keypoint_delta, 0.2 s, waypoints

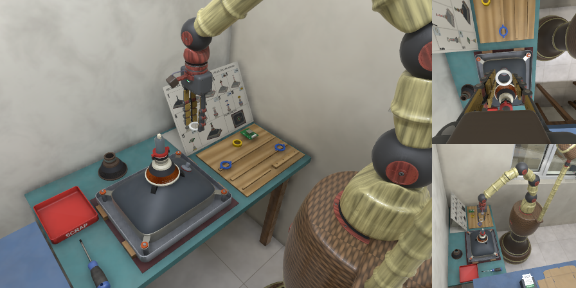R -37 547 778, 0 100 1, 64 1 -76, 41. Base. Camera 834, 3 63 77, 100 -5 0

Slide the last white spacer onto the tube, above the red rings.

R462468467503500491493500506 B500500500
